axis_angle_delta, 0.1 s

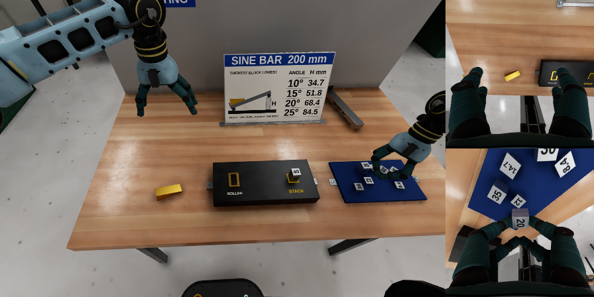R 407 -486 992, -21 26 -94, -78 -63 0, 18, tips 18 -16 130, 19 18 131, -19 5 127, -19 -6 127. L 532 116 1164, 0 0 -100, 0 -100 0, 112, tips 19 66 131, 19 -66 131, -19 -66 131, -19 66 131. Base. Camera 127 -6 1515, 60 -3 -80, -5 -100 0

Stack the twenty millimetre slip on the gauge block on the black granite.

right position: 0.3 3.0 0.9; rotation: 0.00 0.03 1.00 19.5; gripper: 0.3; thumb: 0.0 1.5 -0.6; index: 0.0 -2.4 -1.1; middle: 0.0 -1.1 -0.5; ring: 0.0 1.1 -0.5
left position: 0.1 0.0 0.0; rotation: -0.40 0.92 -0.03 0.1
base: 0.0 0.0 0.0
